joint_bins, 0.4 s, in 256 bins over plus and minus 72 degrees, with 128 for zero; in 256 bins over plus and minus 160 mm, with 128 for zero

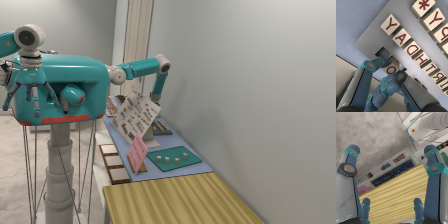R joints 92 52 -50 93 104 -116 -24, 442 -197 442, 0 0 -100, 0 100 0, 126, tips 0 -73 123, 72 0 123, 0 72 123, -72 0 123. L joints 6 108 -121 96 63 24 -80, -130 672 43, -7 3 -100, 20 98 1, 0, tips 0 -24 80, 15 0 125, 0 5 97, -12 0 123. Torso joints 536. Base. Camera 1288 -327 759, -73 59 -34, 58 80 15

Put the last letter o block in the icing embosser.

128 128 128 128 128 128 128 255 128 128 128 128 128 128 128 128 128 128 128 128 127 124 129 125 133 129 125 0 128 128 128 128 128 128 128 128 128 128 128 128 128 128 128 128
